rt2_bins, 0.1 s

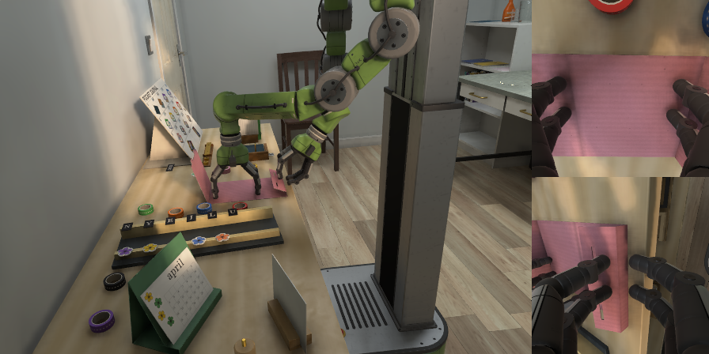R 278 -24 24, 61 0 -79, -79 0 -61, 18, tips 19 -18 147, 18 17 146, -18 17 146, -18 -18 146. L 433 26 15, 0 0 -100, 100 0 0, 109, tips 18 62 147, 18 -63 146, -18 -63 146, -18 62 146. Base. Camera 386 1067 503, -4 -92 -40, -100 7 -7

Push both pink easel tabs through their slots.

0 125 128 131 127 133 128 209 128 128 128 128 129 128 128 129 128 128 129 128 128 128 128 128 128 128 37 128 128 128 128 129 128 128 129 128 128 128 128 128 128 128
